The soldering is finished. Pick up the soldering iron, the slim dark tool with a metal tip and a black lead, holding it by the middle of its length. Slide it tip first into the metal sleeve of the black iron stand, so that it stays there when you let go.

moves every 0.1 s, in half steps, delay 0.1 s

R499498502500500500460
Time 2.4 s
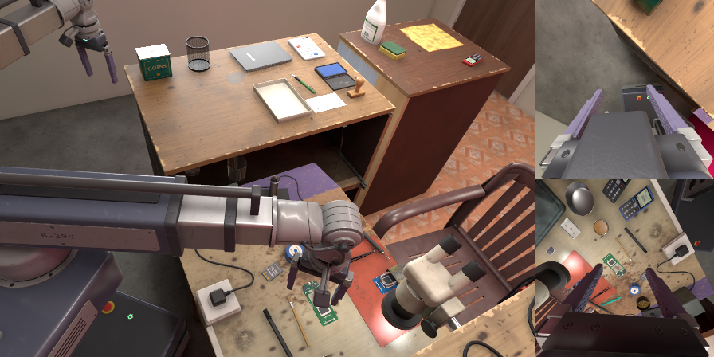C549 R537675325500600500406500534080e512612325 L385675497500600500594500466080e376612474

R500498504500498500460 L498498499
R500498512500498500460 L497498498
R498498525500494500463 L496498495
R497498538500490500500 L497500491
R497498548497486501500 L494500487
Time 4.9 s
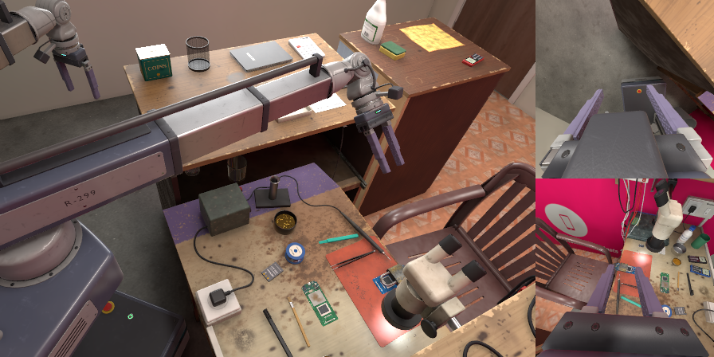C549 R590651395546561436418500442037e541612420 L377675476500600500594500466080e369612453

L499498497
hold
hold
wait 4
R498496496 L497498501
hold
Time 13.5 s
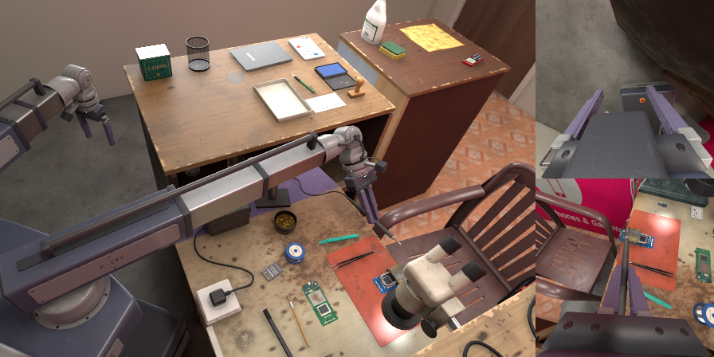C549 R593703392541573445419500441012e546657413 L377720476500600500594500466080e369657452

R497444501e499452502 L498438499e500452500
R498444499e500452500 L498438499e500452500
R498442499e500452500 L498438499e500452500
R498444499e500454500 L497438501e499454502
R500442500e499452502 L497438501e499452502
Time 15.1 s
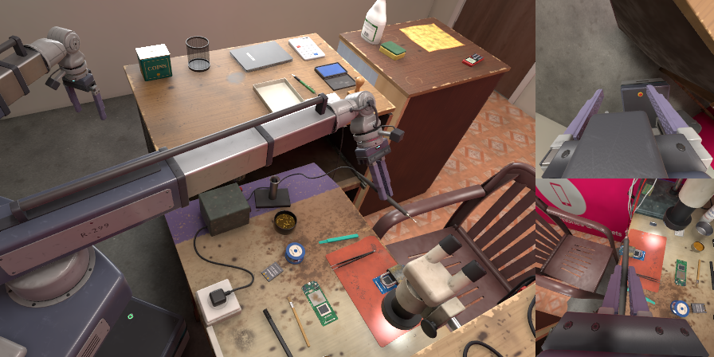C549 R593679392540574446419500441012e547632412 L377695476500600500594500466080e369632452

R493496503504498493500
R487496506510496488500
R482494510514496483500
R475494513521494478500
R470494517528494475500
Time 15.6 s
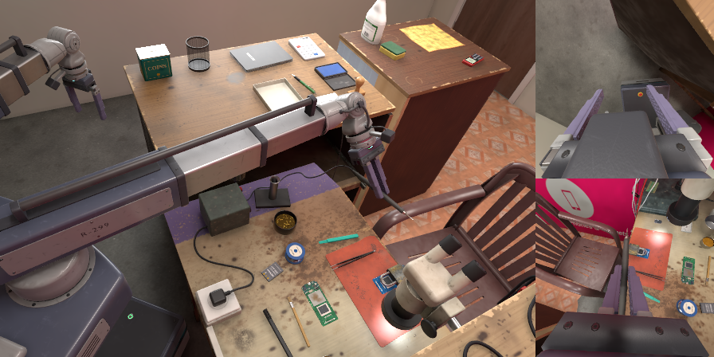C549 R590678394550574454422515439012e538632409 L377695476500600500594500466080e369632452

R464494519536492473500
R460492524542490475500
R457492527548490476500
R454492527552490481500
R451492528557488489500
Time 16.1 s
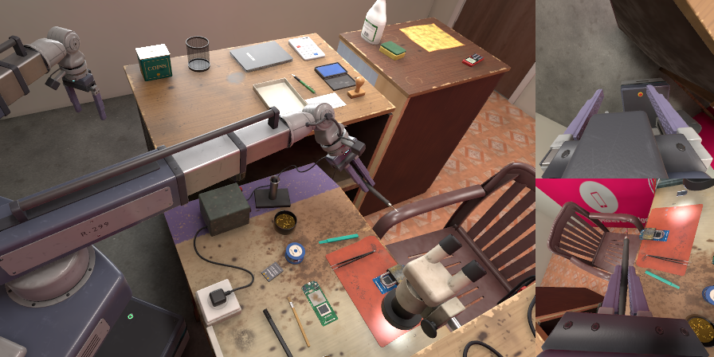C549 R580677401568572486434553447012e516632395 L377695476500600500594500466080e369632452

R450492530560488496500
R447492530560488503500
R444492531558488509500
R444492528557486518500
R444492528555486526500
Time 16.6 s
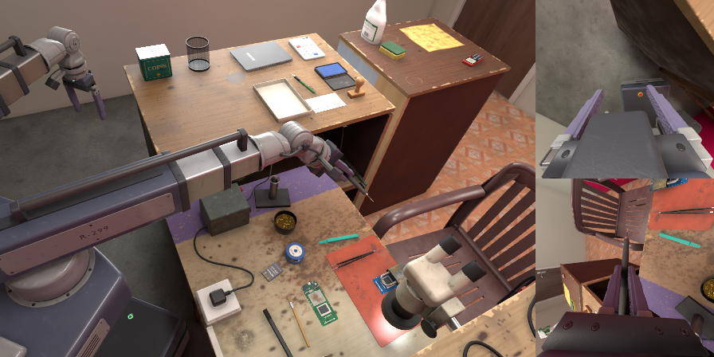C549 R566676408565570531435571474012e504632377 L377695476500600500594500466080e369632452

R442494527550486532500
R439492528546486539500
R439494528543486544500
R437492528537484550500
R436494525529484552500
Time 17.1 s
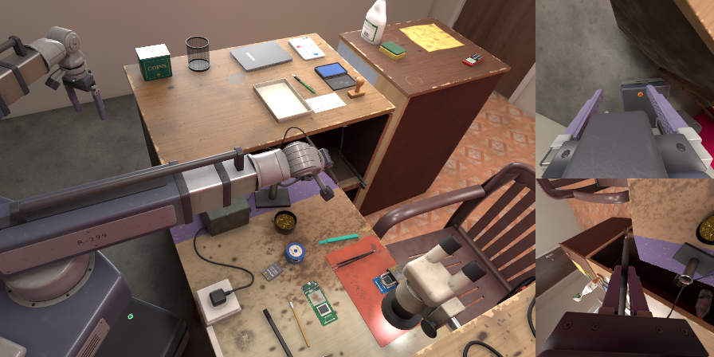C549 R553675414539568562417556491012e505632367 L377695476500600500594500466080e369632452

R435492523521484552500
R437492521515486550500
R439494520510488547500
R441494517503488543500
R445494515501490536500
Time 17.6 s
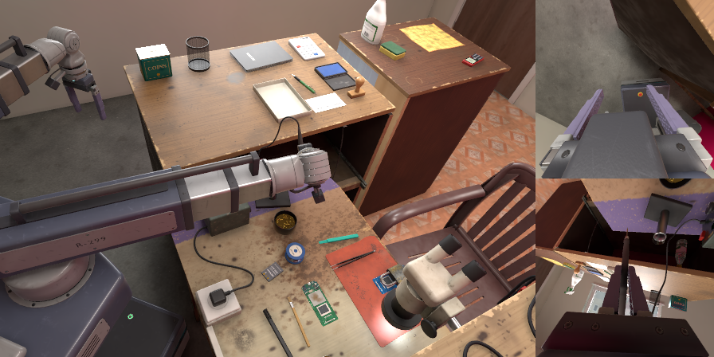C549 R536673420500566575402515486012e513632365 L377695476500600500594500466080e369632452

R451496514499492528500
R456496512498494518500
R462496511500496512500
R467496510
R476498508
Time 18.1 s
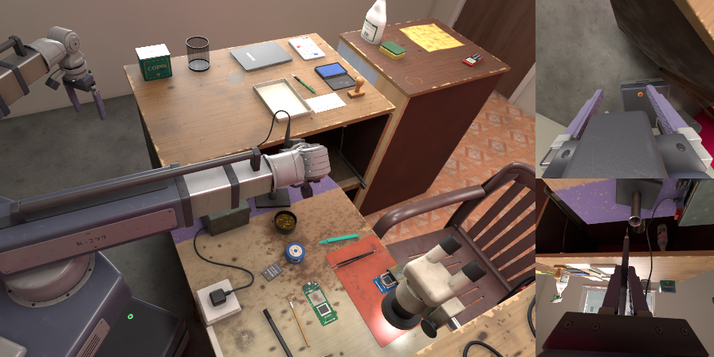C549 R526673424486565575402500482012e511632367 L377695476500600500594500466080e369632452

R481498507
R485498505
hold
R494498501
hold
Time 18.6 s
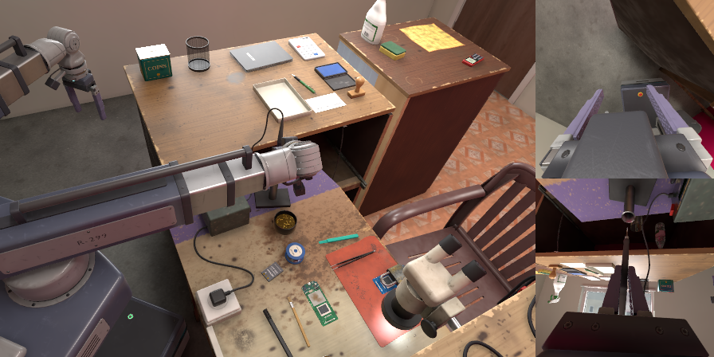C549 R523673425486565575402500482012e508632368 L377695476500600500594500466080e369632452

hold
R500498500
hold
R500502500 L500502500
R500512500e502514501 L500512500e500514500
R500528500e500530500 L500528500e500530500
R498544499e501542503 L497546501e499542502
R498556499e500548504 L497558501e499548502
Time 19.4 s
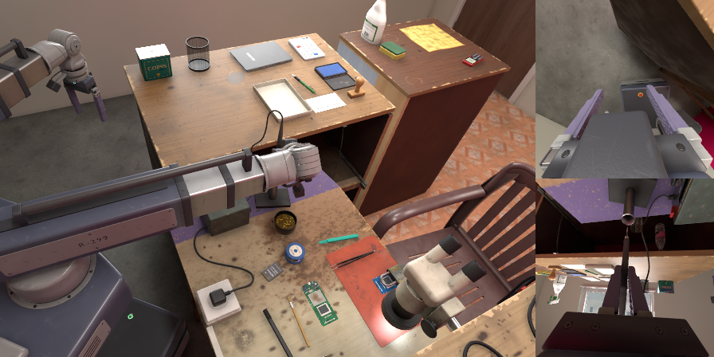C549 R523677425486565575402500482012e508637368 L377699476500600500594500466080e369637452

R497558501e498548506 L500560500e500548500
R499556502e501548506 L500560500e500548500
R500552500e502546501 L500558500e500546500
R500550500e502546501 L498558499e500546500
R498550499e500546500 L498558499e500546500
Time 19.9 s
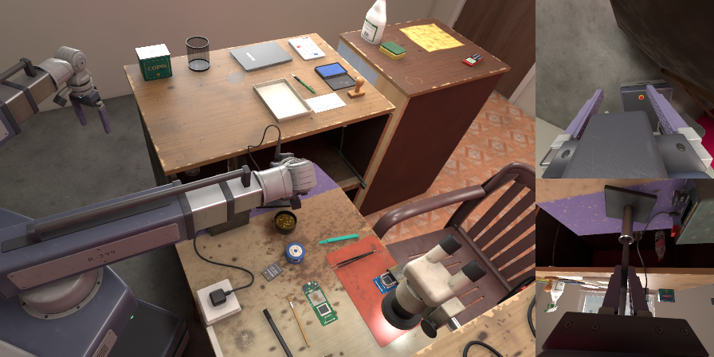C549 R523690425486566574402500482012e508650369 L377711476500600500594500466080e369650452

R498548499e500548500 L500556500e500548500
R500538500e502546497 L499544502e501546503
R500522500e502530497 L499528502e499530502
hold
hold
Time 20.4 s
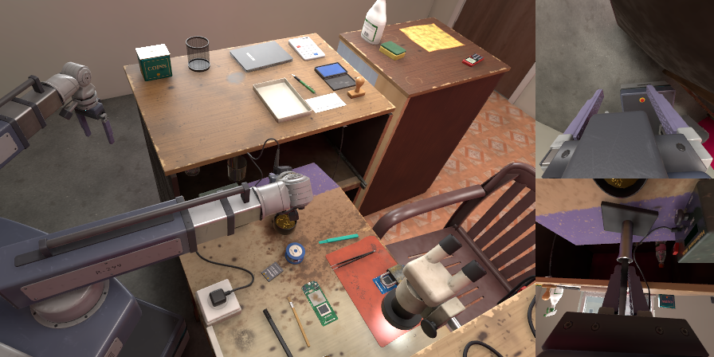C549 R523699425486565575402500482012e508659368 L377721476500600500594500466080e369659453

hold
hold
R500498500500500500528
hold
hold
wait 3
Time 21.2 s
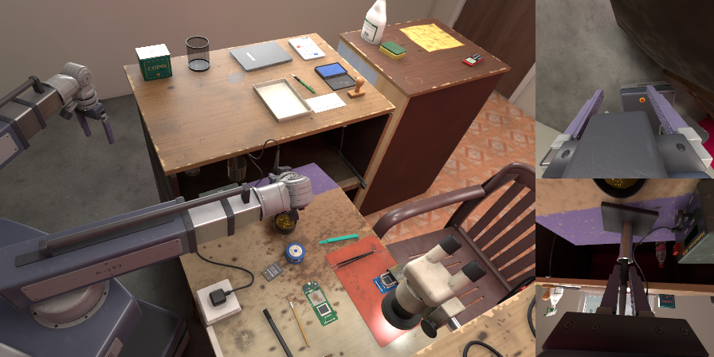C549 R523699425486565575402500482024e508658368 L377721476500600500594500466080e369658452

hold
hold
R498498499500500500540
R500496488502500501500
R504492476503500502500
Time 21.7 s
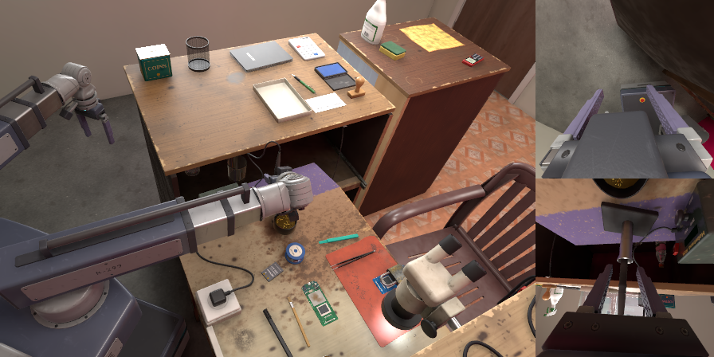C549 R523699424486565575402500482053e509658367 L377721476500600500594500466080e369658452

R510486459506500502500
R512482444509500501500
R512478437511500502500
R511478435511500502500
R508480448509500501500
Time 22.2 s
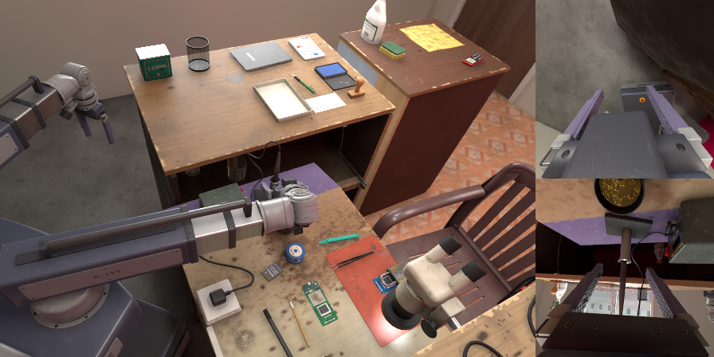C549 R525696412485559579402499482080e511658354 L377721476500600500594500466080e369658453

R504484464507500500500
hold
R500496496
hold
hold
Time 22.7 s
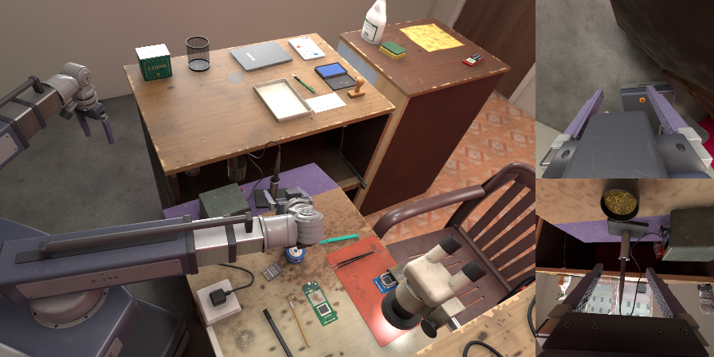C549 R526693406485555582402500482080e511658349 L377721476500600500594500466080e369658453

hold
hold
hold
hold
hold
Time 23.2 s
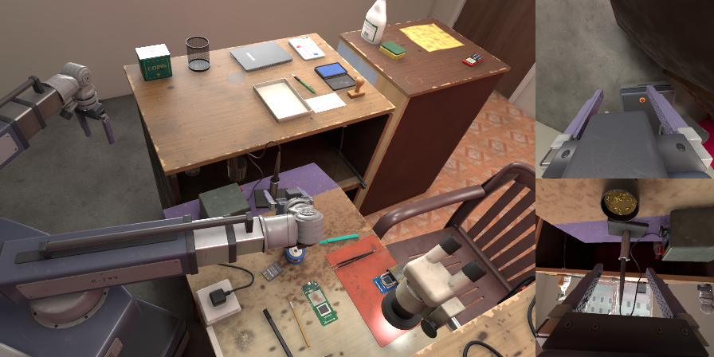C549 R526693406485556582402500482080e511658349 L377721476500600500594500466080e369658453

hold
hold
hold
hold
hold
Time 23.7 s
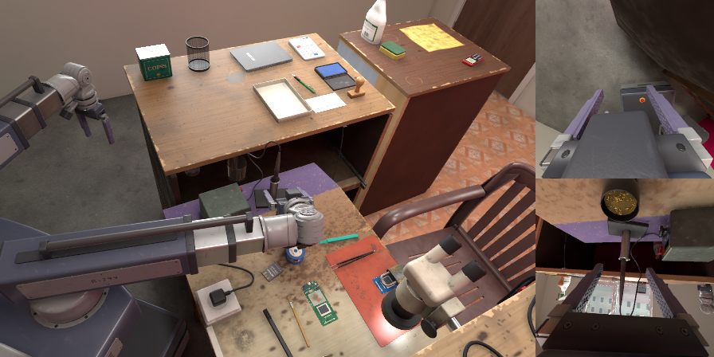C549 R526693406485556582402500482080e511658349 L377721476500600500594500466080e369658453

done
